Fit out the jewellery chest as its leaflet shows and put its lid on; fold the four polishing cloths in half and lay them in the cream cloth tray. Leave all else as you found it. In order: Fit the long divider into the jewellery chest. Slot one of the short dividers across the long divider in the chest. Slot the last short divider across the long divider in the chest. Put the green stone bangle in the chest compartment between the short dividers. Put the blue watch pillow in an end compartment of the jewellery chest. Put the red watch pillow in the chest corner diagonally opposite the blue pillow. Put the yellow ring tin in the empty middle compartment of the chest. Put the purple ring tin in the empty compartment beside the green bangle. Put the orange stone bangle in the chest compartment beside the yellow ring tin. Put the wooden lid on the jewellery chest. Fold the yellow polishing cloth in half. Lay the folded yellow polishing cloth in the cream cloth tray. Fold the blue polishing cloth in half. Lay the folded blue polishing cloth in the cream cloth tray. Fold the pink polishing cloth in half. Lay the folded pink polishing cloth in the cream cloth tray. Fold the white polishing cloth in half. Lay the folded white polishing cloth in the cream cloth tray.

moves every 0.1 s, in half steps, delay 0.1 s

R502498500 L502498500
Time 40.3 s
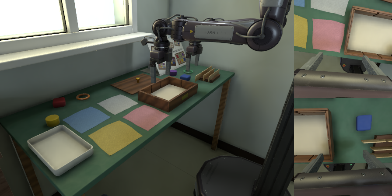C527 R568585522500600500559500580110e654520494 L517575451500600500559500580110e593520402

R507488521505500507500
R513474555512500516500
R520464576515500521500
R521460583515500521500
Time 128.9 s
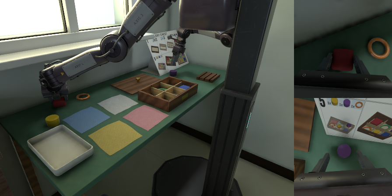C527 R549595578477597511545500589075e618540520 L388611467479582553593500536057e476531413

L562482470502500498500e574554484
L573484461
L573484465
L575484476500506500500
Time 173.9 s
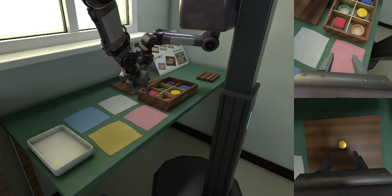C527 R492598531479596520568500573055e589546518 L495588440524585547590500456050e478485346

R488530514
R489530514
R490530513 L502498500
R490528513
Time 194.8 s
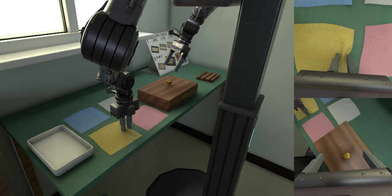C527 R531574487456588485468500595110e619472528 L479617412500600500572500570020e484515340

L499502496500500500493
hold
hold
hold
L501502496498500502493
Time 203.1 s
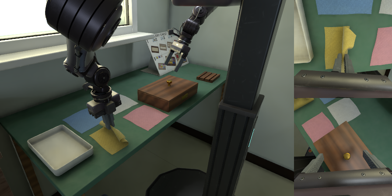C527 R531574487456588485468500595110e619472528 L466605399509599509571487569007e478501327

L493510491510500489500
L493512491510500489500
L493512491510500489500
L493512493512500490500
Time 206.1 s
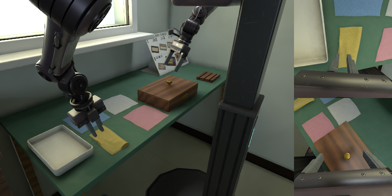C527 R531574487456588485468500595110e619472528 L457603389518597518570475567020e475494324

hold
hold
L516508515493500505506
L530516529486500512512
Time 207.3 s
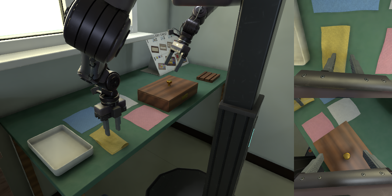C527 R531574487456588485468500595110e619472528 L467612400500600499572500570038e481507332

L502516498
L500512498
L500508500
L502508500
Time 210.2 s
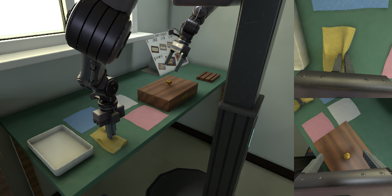C527 R531574487456588485468500595110e619472528 L466617399500600500572500570007e481508333

L497502493
L495502493
hold
hold
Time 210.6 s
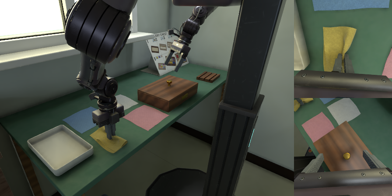C527 R531574487456588485468500595110e619472528 L466617398500600500572500570007e481508333

hold
hold
L493492491
L490482488
L490476488
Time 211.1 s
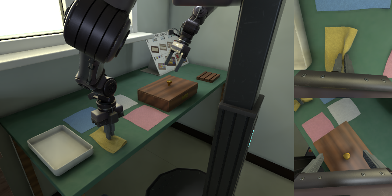C527 R531574487456588485468500595110e619472528 L465616398500600500572500570007e480507333

L492476489
L491476490
L491476490
L491476490
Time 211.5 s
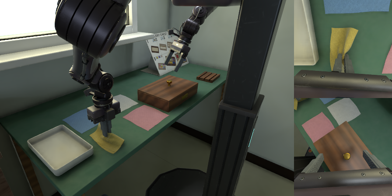C527 R531574487456588485468500595110e619472528 L462610395500600500572500570007e479504330

L491476490
L493476491
L492476489
L491478490
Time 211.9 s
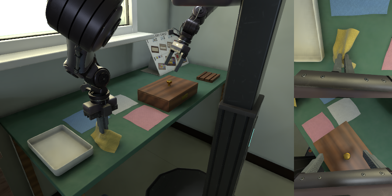C527 R531574487456588485468500595110e619472528 L460605393500600500572500570007e478501328

L491476490
L489464492
L485454493
L485452495
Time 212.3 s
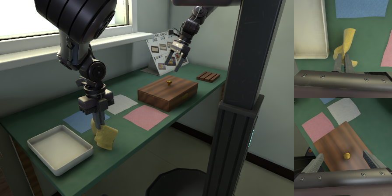C527 R531574487456588485468500595110e619472528 L458598391500600500572500570007e476497326

L481454493e481472493
L475464490
L468476487500498500500
L460488483
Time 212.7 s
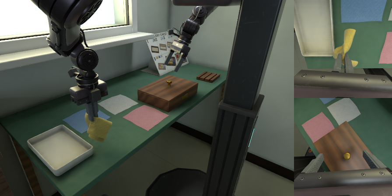C527 R531574487456588485468500595110e619472528 L453590390500600500572500570007e473492324

L455496478500496500500
L453498478
L453498478500496500500
L453498478
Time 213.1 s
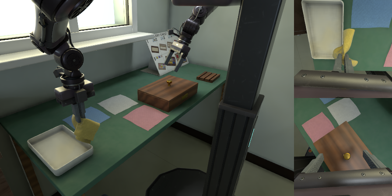C527 R531574487456588485468500595110e619472528 L442589386500600500570500572007e471489324

L453500478500496502500
L453498478500496502500
L453498478500496500500
L453498478500496500500
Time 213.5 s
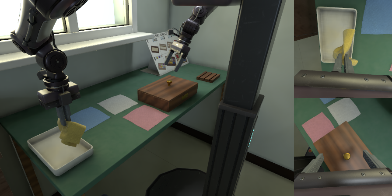C527 R531574487456588485468500595110e619472528 L433589382500600500568500573007e469489324

L453500480
L455502480500496502500
L461506479
L468514483500498500500
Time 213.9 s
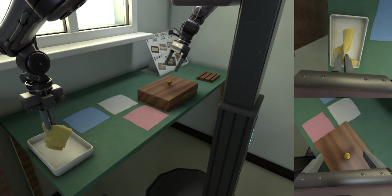C527 R531574487456588485468500595110e619472528 L421589377500600500565500576007e467489327

L478522486
L489516494
L496504497
hold
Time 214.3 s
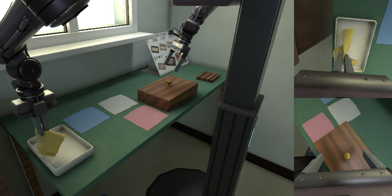C527 R531574487456588485468500595110e619472528 L416593374500600500565500576007e466492329

hold
hold
hold
hold
L504498501
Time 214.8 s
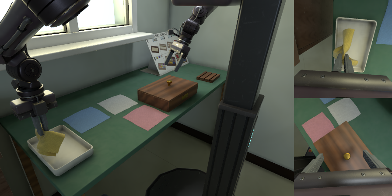C527 R531574487456588485468500595110e619472528 L416593374500600500565500576007e466492329

hold
hold
hold
hold
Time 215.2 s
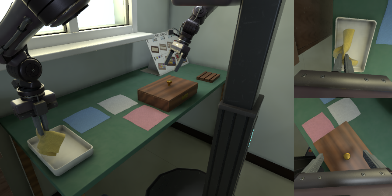C527 R531574487456588485468500595110e619472528 L417593374500600500565500576007e466492329

hold
hold
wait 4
L504508503497500504500
L507518505495500505500
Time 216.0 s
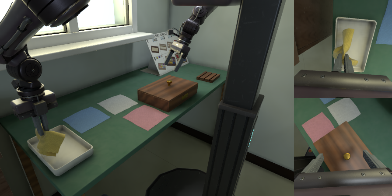C527 R531574487456588485468500595110e619472528 L416593374500600499565501576007e466492329

L511520508495500505500
L509518508493500505500
L511518508493500505500
L511518510495500507500
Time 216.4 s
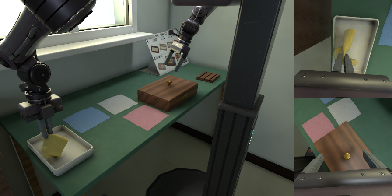C527 R531574487456588485468500595110e619472528 L418598376496600495565507576007e467495331

L511516510495500507500
L510516512493500505500
L512516512493500505500
L511514510495500505500
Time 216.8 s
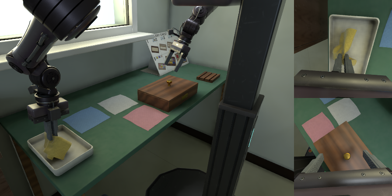C527 R531574487456588485468500595110e619472528 L420602379492599490565513575007e468498333

L507508505497500504500
L504502501
hold
hold
hold
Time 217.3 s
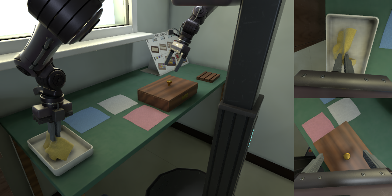C527 R531574487456588485468500595110e619472528 L421604380490599488564516575007e469499334

L505502505498500502500
L511508510495500503500
L514512514495500503500
L512512512495500505500
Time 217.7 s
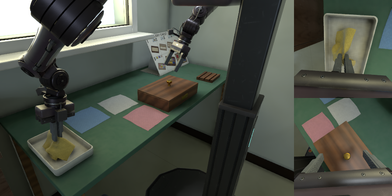C527 R531574487456588485468500595110e619472528 L422605381488598486564518575007e469500335

L513512510495500505500
L512512512495500503500
L510512512497500504500
L513512510497500504500
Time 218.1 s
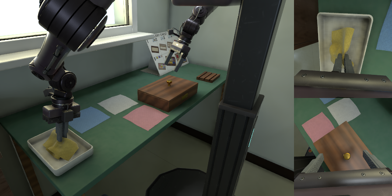C527 R531574487456588485468500595110e619472528 L425608384485597483563523574007e470503337

L513514510497500504500
L511514508495500503500
hold
L502500502
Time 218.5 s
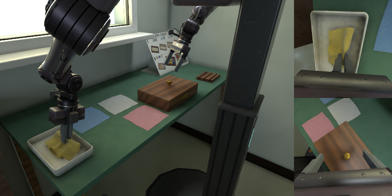C527 R531574487456588485468500595110e619472528 L427611386483596480563526573007e471505339

L500498500
hold
hold
L493494505
L486488510
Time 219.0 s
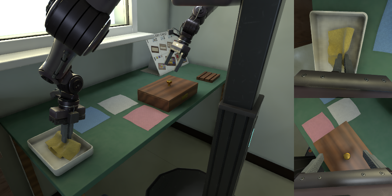C527 R531574487456588485468500595110e619472528 L427611386483596480563526573007e471506340

L482486513
L482488513
L484488513
L484486513
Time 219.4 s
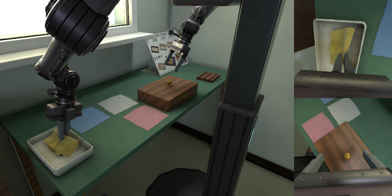C527 R531574487456588485468500595110e619472528 L423609389483596480563526573007e469506342

L484486512
L482486511
L484488512
L484488512
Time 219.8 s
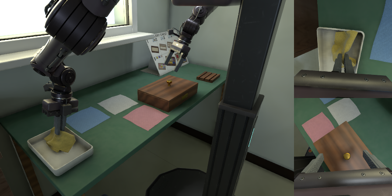C527 R531574487456588485468500595110e619472528 L419606392483596480563526573007e468507345

L491492507
hold
hold
L506504491
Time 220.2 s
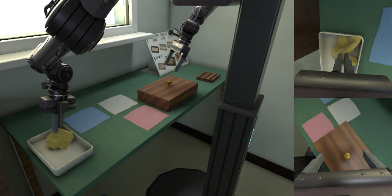C527 R531574487456588485468500595110e619472528 L417605394483596480563526573007e467507347

L511510482
L514514478
L514514478
L515514480
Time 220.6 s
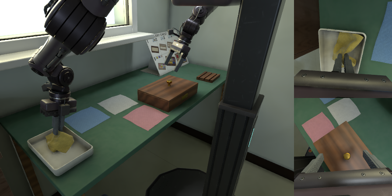C527 R531574487456588485468500595110e619471528 L418607391483596480563526573007e468507345

L515514480
L517512483
L521510485
L523510486
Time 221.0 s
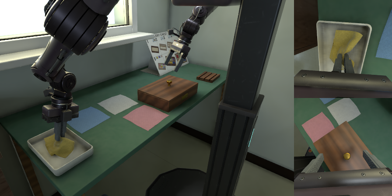C527 R531574487456588485468500595110e619472528 L421610386483596480563526573007e469506342

L523510486
L525510486
L522508487
L513504492
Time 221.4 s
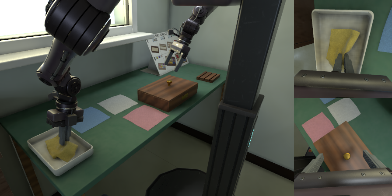C527 R531574487456588485468500595110e619472528 L426612384483596480563526573007e471505339

hold
hold
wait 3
L500500498
hold
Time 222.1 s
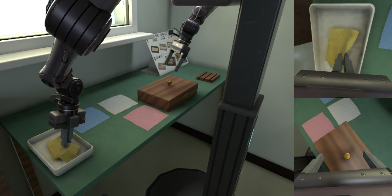C527 R531574487456588485468500595110e619472528 L428613383483596480563526573007e472505338

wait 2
L502498500500500500516
L502496500
hold
L502496498500500500516
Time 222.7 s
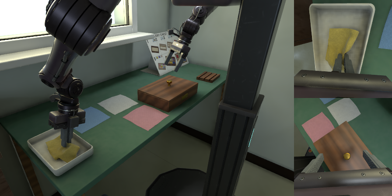C527 R531574487456588485468500595110e619472528 L427613383483596480563526573008e472505338

L502496500
L502494500
L502492500
L502492500500500500504
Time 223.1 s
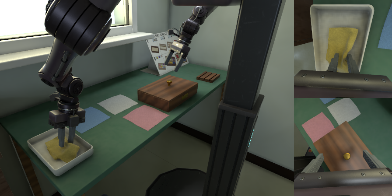C527 R531574487456588485468500595110e619472528 L428612383483596480563526573024e472505338

L504490501
L506484501
L506478503504500499500
L504474503507496495505
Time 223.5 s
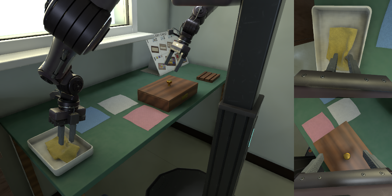C527 R531574487456588485468500595110e619472528 L428610383483597480563526573028e472504337

L500470502507484493500e492492499
L493468503509472495500
L491470505509464495500
L493476503507462495500
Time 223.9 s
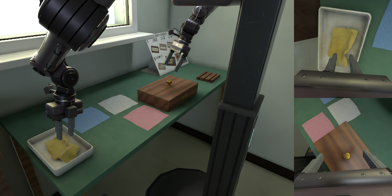C527 R531574487456588485468500595110e619472528 L428604384488598484555520581033e471503336

L491484505507464497500
L489492504506464501503
L489496506504462501500
L489496504504462501500
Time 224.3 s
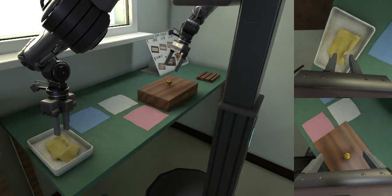C527 R531574487456588485468500595110e619472528 L425600385494599487530514594033e471504337

L487496506506464501500
L487496506506464501504
L489496508504462503500
L489496506504462503500
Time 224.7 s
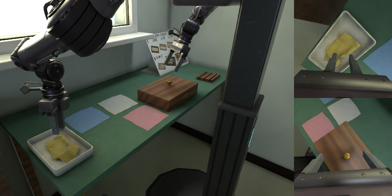C527 R531574487456588485468500595110e619472528 L422600387498599490502510599033e471507340

L489496504506464501500
L489496504506464501500
L487496506504462501500
L487496506504462501500
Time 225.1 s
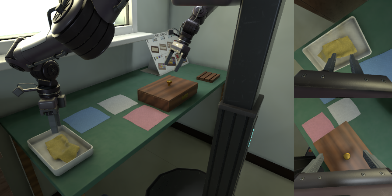C527 R531574487456588485468500595110e619472528 L419599388499600493474507596037e472509343

L489496506504464501500
L487496506506464503503
L489496508506464503500
L489496506504462501500
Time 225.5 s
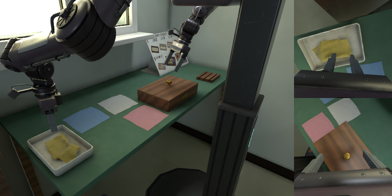C527 R531574487456588485468500595110e619472528 L416598390500600496447503585037e472510345

L487496506504462501500
L489496506504466501500
L493498503504480501500
hold
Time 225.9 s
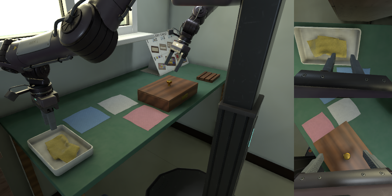C527 R531574487456588485468500595110e619472528 L413598391500600499426501567040e472512348

hold
L502498498
hold
hold
L505520497498500500503
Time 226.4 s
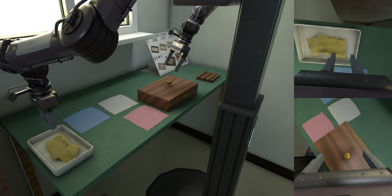C527 R531574487456588485468500595110e619471528 L413598391500600500424500565040e473512348

L509542495496500497500
L511550496497500495500
L507548495497500495500
L505540497
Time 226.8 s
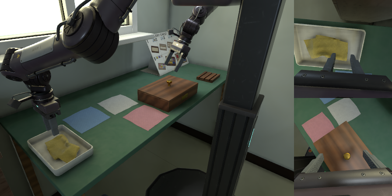C527 R531574487456588485468500595110e619472528 L414605391502600498424503565043e472513351

L504530499
L500520498
L500514498
L502508500
